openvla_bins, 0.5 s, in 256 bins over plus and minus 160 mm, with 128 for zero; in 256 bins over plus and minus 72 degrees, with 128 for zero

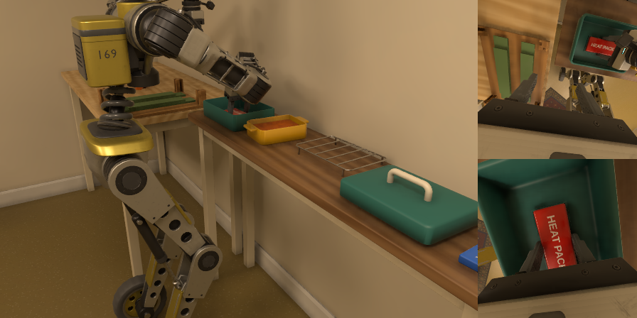R -3 -166 1561, -12 79 60, 87 -21 45, 55. L -166 -426 1578, 2 92 38, 46 33 -82, 76. Base. Camera 471, -2 -92 -39

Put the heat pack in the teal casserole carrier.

128 129 129 129 128 128 177 128 128 128 128 128 128 176 128 128 128
